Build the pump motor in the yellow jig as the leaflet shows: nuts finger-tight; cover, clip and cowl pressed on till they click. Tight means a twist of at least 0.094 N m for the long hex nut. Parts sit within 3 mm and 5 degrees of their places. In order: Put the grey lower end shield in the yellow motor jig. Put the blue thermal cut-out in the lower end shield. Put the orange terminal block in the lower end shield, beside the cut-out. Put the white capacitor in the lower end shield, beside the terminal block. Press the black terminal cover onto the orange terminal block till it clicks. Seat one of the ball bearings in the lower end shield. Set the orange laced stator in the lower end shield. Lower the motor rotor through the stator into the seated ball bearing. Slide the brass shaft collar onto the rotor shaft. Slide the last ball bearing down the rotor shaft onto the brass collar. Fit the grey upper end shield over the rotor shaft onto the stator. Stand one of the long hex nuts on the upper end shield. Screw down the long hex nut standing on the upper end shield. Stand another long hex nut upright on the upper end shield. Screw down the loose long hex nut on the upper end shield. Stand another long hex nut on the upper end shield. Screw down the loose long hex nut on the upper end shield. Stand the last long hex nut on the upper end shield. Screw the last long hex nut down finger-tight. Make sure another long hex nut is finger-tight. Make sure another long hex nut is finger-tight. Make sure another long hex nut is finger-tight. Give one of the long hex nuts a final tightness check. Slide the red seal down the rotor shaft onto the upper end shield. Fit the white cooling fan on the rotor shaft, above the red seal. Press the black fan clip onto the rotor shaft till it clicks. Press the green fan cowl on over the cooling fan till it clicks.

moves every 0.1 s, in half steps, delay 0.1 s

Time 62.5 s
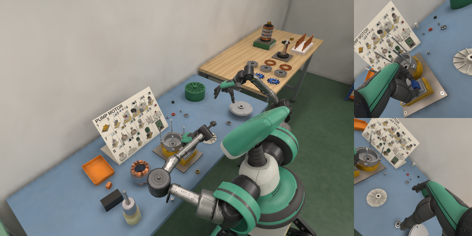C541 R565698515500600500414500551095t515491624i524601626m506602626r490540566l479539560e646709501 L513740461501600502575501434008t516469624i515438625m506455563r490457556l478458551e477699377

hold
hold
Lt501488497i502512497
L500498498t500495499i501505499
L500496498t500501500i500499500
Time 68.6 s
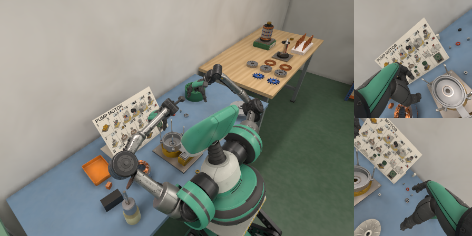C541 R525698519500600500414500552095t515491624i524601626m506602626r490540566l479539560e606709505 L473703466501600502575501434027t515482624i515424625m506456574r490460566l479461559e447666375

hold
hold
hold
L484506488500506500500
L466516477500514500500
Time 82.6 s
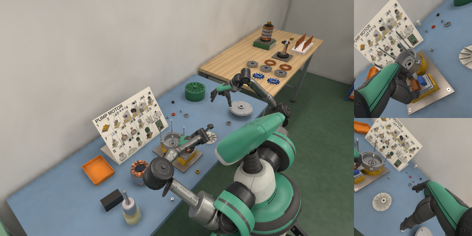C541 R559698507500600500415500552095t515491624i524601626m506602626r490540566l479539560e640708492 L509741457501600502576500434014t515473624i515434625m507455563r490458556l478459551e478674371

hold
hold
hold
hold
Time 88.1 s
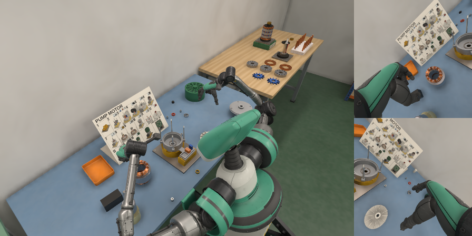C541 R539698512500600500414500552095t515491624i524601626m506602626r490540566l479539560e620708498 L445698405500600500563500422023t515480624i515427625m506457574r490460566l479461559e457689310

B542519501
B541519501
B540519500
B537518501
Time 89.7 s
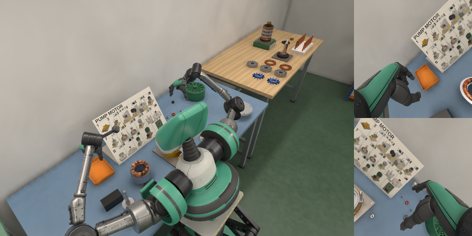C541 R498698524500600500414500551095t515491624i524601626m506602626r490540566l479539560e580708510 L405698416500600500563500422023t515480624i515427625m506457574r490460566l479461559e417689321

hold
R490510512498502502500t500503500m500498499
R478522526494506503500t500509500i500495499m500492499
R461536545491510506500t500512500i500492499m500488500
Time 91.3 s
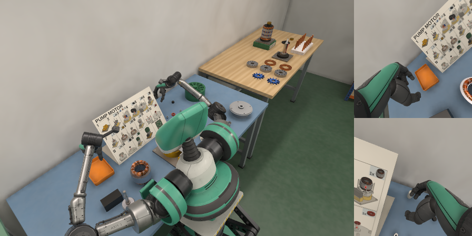C541 R462731564477595479435501576041t515518624i524575625m506574625r490540566l479539559e554722514 L405698416500600500563500422023t515480624i515427625m506457574r490460566l479461559e417689321

R451546559494514513500t500499500i500501500
R465536544496512511500
R478526530497510509500
R490512516
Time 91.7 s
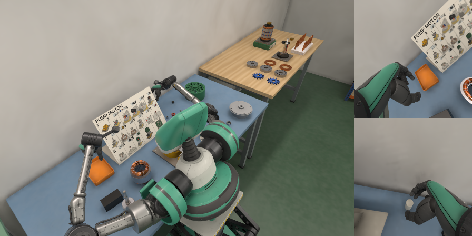C541 R451741575467591476442501582042t515518624i524575626m506575625r490540566l478539560e542724513 L405698416500600500563500422023t515480624i515427625m506457574r490460566l479461559e417689321

hold
hold
hold
hold
R498514500
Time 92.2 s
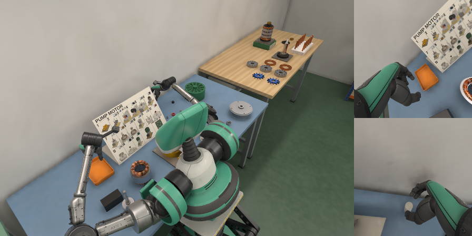C541 R450743577465591476444500583042t515518624i524575625m506575625r490540566l478539560e541724513 L405698416500600500563500422023t515480624i515427625m506457574r490460566l479461559e417689321

R494530501
R494540499
R496538499
R500534500
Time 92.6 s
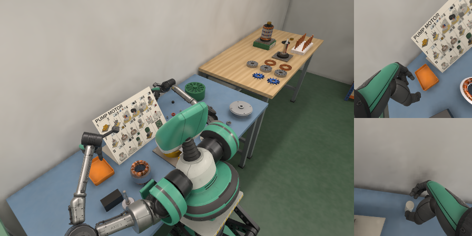C541 R449748577465591476444500583042t515518624i524575625m506575625r490540566l478539560e540726513 L405698416500600500563500422023t515480624i515427625m506457574r490460566l479461559e417689321

R500528500
R500518500
hold
hold
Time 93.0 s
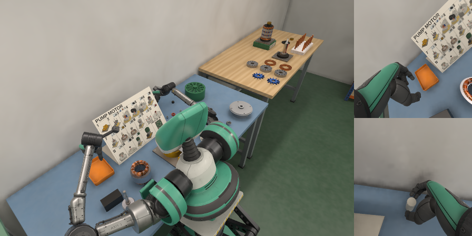C541 R449754577465591476444500583042t515518624i524575625m506575625r490540566l478539560e541728512 L405698416500600500563500422023t515480624i515427625m506457574r490460566l479461559e417689321

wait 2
R502498500t500505500i500495500m500495500
hold
R502498498t500505500i500495500m500495500
Rt500504500i500495500m500495500
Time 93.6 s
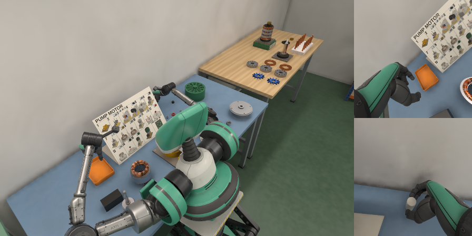C541 R449754577465591476444500583034t515522624i524571625m506571625r490540566l478539560e541728512 L405698416500600500563500422023t515480624i515427625m506457574r490460566l479461559e417689321

Rt500504500i500495500m500495500
Rt500504500i500495500m500495500
Rt500504500i500494500m500495500
Rt499500500i500494500m500495500
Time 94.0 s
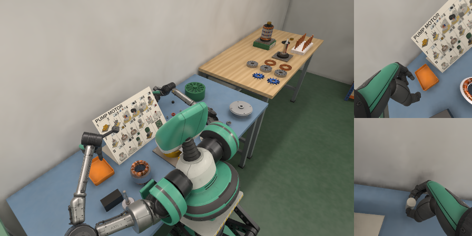C541 R449754577465591476444500583025t516526625i524566626m506566625r490540566l478539560e541728512 L405698416500600500563500422023t515480624i515427625m506457574r490460566l479461559e417689321

Rt500504499i499498499m500499499r500500499l501500499
Rt501513497i499496498m500496498r500500497l501501498
Rt502522494i499494497m500494497l501500497
Rt502521494i499491498m500492497r500500497
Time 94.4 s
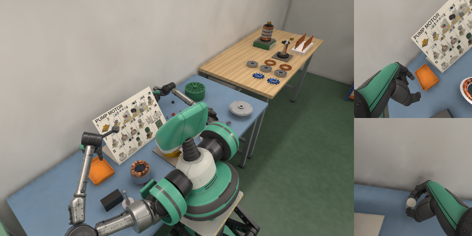C541 R449754577465591476444500583022t515527624i524564625m506564625r490540565l479539559e541728512 L405698416500600500563500422023t515480624i515427625m506457574r490460566l479461559e417689321

Ri498489497m500490497r500500497l501500497
Ri498489497r500500497
Rm499490496r500500497l500500498
Rr500500497l500500498
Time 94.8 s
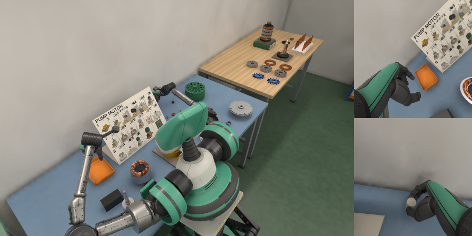C541 R449754577465591476444500583021t516528624i524564626m507564625r490540561l479539555e541728512 L405698416500600500563500422023t515480624i515427625m506457574r490460566l479461559e417689321

R500496500
R500480500r500501497l500501498
R502460500
R505434495
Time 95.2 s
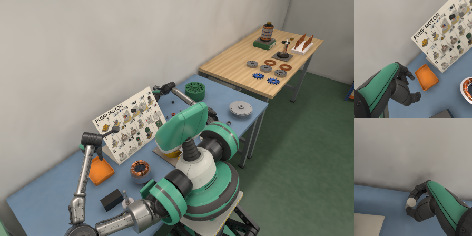C541 R449752577465591476444500583021t516528624i524564625m506564625r491540558l479540553e541728512 L405698416500600500563500422023t515480624i515427625m506457574r490460566l479461559e417689321

R514420488500498500500r499501499l500501499
R534416470500492500500e530486507
R553426455500488500500
R566434443500486500500t501520494r500501499l500501499
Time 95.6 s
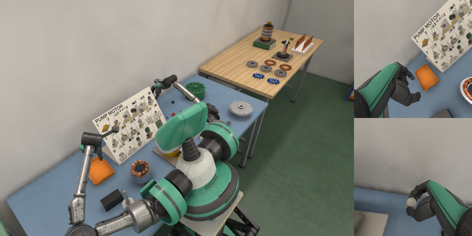C541 R454736573465591476442500581021t516528624i524564625m506564625r490541557l478541552e544724514 L405698416500600500563500422023t515480624i515427625m506457574r490460566l479461559e417689321

R569438440498486500500
R569440438498486498500
R569442438498484498500
R571442438498484498500
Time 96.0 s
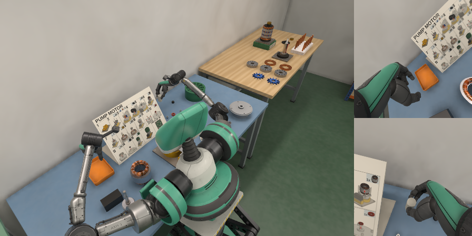C541 R468724561468591473435499576021t515528624i524564625m506564625r490542556l478542551e559722514 L405698416500600500563500422023t515480624i515427625m506457574r490460566l479461559e417689321

R569442438498484500500
R566446443498486500500
R556452448498486500500
R544462460498490498500
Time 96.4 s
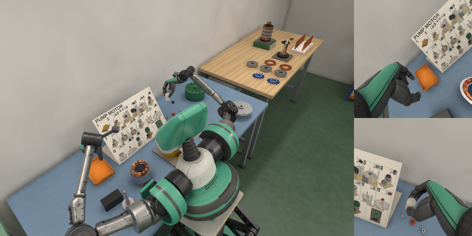C541 R481712549470591470428499569021t515528624i524564625m506564625r490542556l478542551e572718512 L405698416500600500563500422023t515480624i515427625m506457574r490460566l479461559e417689321

R530474475498492498500
R516486487
hold
hold
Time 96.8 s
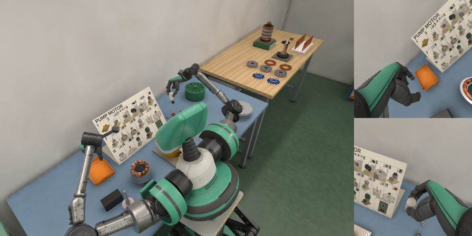C541 R487708544472591468425500566021t515528624i524564625m506564625r490542556l478542551e578715510 L405698416500600500563500422023t515480624i515427625m506457574r490460566l479461559e417689321

hold
R500482500 L501500480
R502466500 L503498455
R500460498 L502498425
R500466498 L503498404
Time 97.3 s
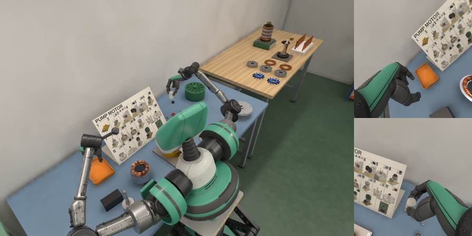C541 R487705544472590468425500566021t515528624i524564625m506564625r490542556l478542551e575715511 L405698412500600500563500422023t515480624i515427625m506457574r490460566l479461559e419691318

R500478498 L504498398
L505498404
L504498424
L502498447
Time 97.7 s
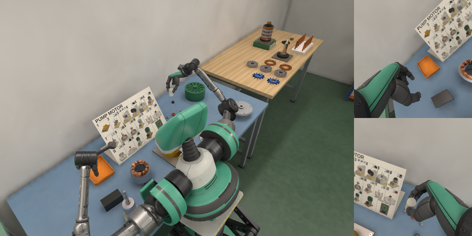C541 R487700544472591468425500566021t515528624i524564625m506564625r490542556l478542551e572714512 L406698392500600501563501422023t515480624i515427625m506457574r490460566l479461559e426702307

L501500471
L500500490
hold
hold
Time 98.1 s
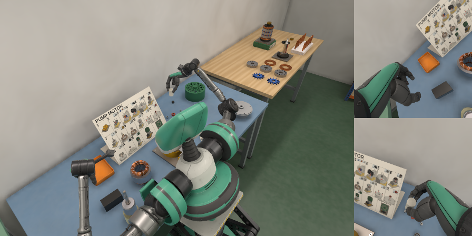C541 R487700544472591468425500566021t515528624i524564625m506564625r490542556l478542551e572714512 L406698385500600500563500422023t515480624i515427625m506457574r490460566l479461559e430706304

hold
B498505500
B495512500
R499496496 B491522500
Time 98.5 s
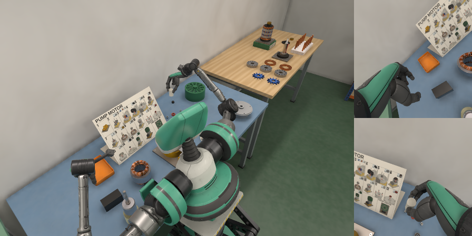C541 R486701544472590467425501566021t515528624i524564625m506564625r490542556l478542551e572714512 L406698385500600499563500422023t515480624i515427625m506457574r490460566l479461559e429706303

B488530500
R499496494502500500500 B485538500
B483544500
B480549499
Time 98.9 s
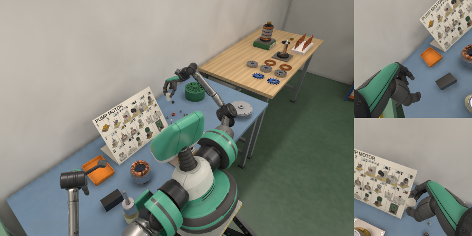C541 R482700530472591468424500565021t515528624i524564625m506564625r490542556l478542551e568714500 L401698371500600500563500422023t515480624i515427625m506457574r490460566l479461559e425706291

B479552499
B478553500
B479553500
B479551500
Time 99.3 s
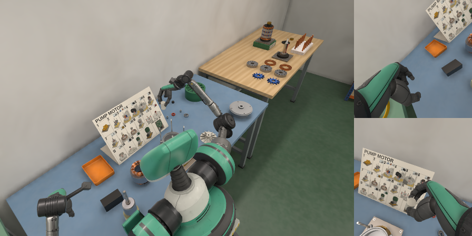C541 R474700508472591468425500566021t515528624i524564625m506564625r490542556l478542551e561714479 L394698349500600500563500422023t515480624i515427625m506457574r490460566l479461559e418706270

B481548500
B482543500
B485536499
B489528500
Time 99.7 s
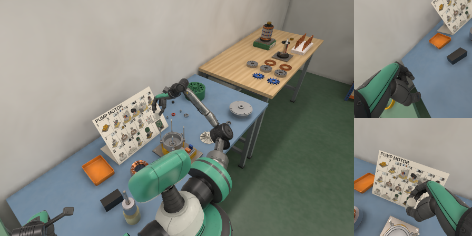C541 R468700488473591468425500566021t515528624i524564625m506564625r490542556l478542551e554714458 L387698329500600500563500422023t515480624i515427625m506457574r490460566l479461559e411706250

B493519500
B496510500
hold
hold
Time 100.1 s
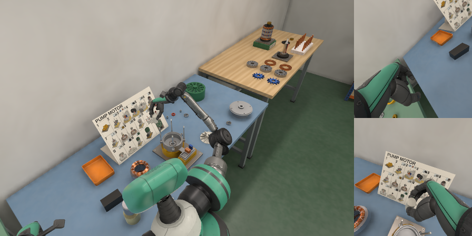C541 R465700482473591468425500566021t515528624i524564625m506564625r490542556l478542551e551714450 L384698323500600500563500422023t515480624i515427625m506457574r490460566l479461559e408706242

hold
hold
R510486488
R527476479
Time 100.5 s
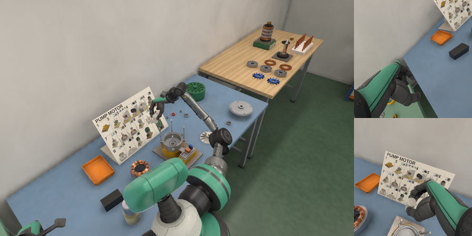C541 R465700482472591468425500566021t515528624i524564625m506564625r490542556l478542551e551714450 L384698323500600500563500422023t515480624i515427625m506457574r490460566l479461559e408706242

R554476461
R575488447
R572494444
R557496450e624378401
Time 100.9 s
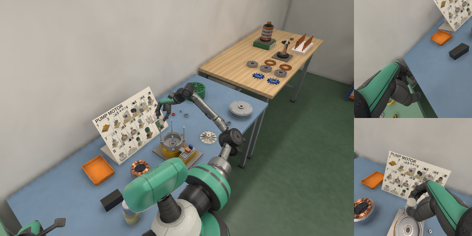C541 R477697474472591469425500566021t515528624i524564625m506564625r490542556l478542551e563710445 L384698323500600500563500422023t515480624i515427625m506457574r490460566l479461559e408706242

R550496456e588398405
R558498458
R577500447
R589510437
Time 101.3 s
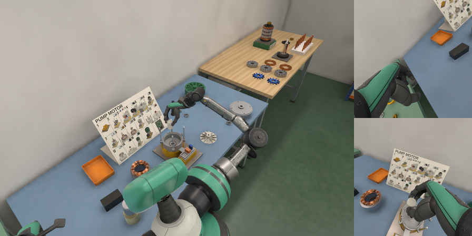C541 R488696464473591469425500566021t515528624i524564625m506564625r490542556l478542551e584690425 L384698323500600500563500422023t515480624i515427625m506457574r490460566l479461559e408706242

R587532435498502500500
R569562448e548532407
R540592471498500500500e533550440
R515608490e519554469
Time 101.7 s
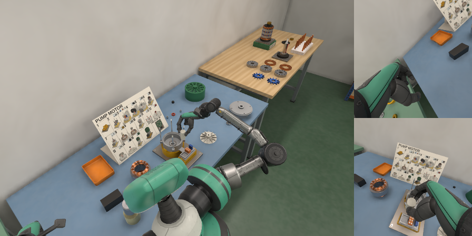C541 R504705452472591469425499567021t515528624i524564625m506564625r490542556l478542551e596690403 L385698323500600500563500422023t515480624i515427625m506457574r490460566l479461559e408706242

R504608497e512550484
R500594498e508538489
R500568498t501520494m501492497r500501500
R502544500
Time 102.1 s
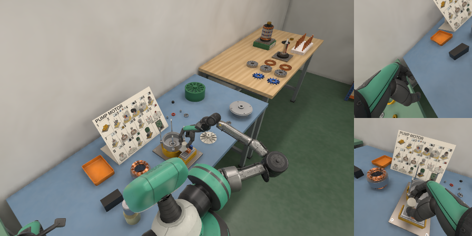C541 R505726452472590468425500566021t515528624i524564625m506564625r490542556l478542551e600701398 L384698323500600500563500422023t515480624i515427625m506457574r490460566l479461559e408706242

R502520500
hold
hold
hold
R500500500
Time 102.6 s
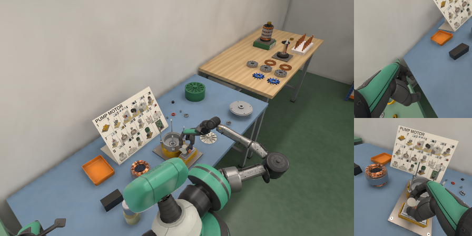C541 R505730452472591469425500566021t515528624i524564625m507564625r490543556l478542551e600701397 L384698323500600500563500422023t515480624i515427625m506457574r490460566l479461559e408706242

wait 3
R500500500
R498504500504500497500
R498508498
R498510498
R500510500
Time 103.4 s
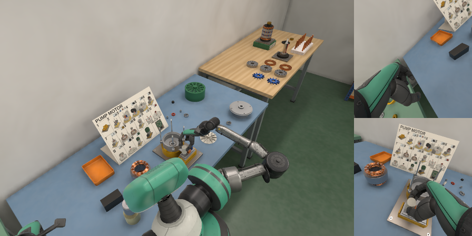C541 R504731452473592470425500566021t515528624i524564625m507564625r490543556l478542551e600700397 L384698323500600500563500422023t515480624i515427625m506457574r490460566l479461559e408706242

R500510500
R500510500t503520494
R500510500
R500510500
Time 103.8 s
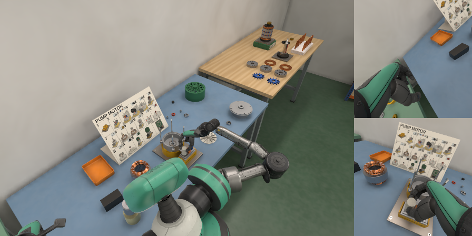C541 R504734452473591470425500566021t515528624i524564625m507564625r490543556l478542551e600700396 L384698323500600500563500422023t515480624i515427625m506457574r490460566l479461559e408706242

R500512500e500510500
R500512500e500514500
R500510500e502516500
R500500500e500500500 L500500500
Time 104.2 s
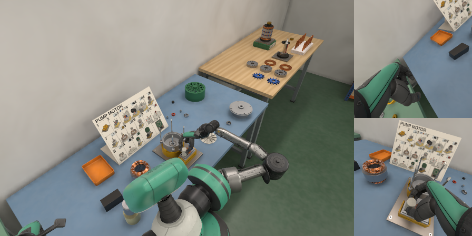C541 R504736452473592470425500566021t516528624i524564625m507564625r490543556l478542551e600702396 L385698323500600500563500422023t515480624i515427625m506457574r490460566l479461559e408706242

hold
hold
hold
hold
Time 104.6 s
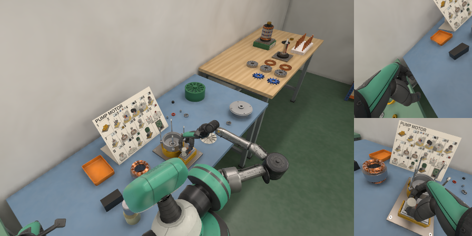C541 R504736452473592470425500566021t516528624i524564625m507564625r490543556l478542551e600702396 L384698323500600500563500422023t515480624i515427625m506457574r490460566l479461559e408706242

hold
hold
R502500500502500500500
hold
R502502500502500498500
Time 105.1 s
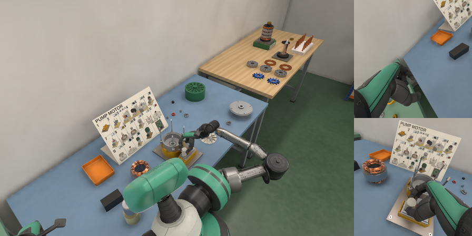C541 R504736452473592471425499566021t516528624i524564625m507564625r490543556l478542551e600702396 L384698323500600500563500422023t515480624i515427625m506457574r490460566l479461559e408706242

R502506498e500508500
R502510498e500512500
R500498500e500498500
Rm499491497
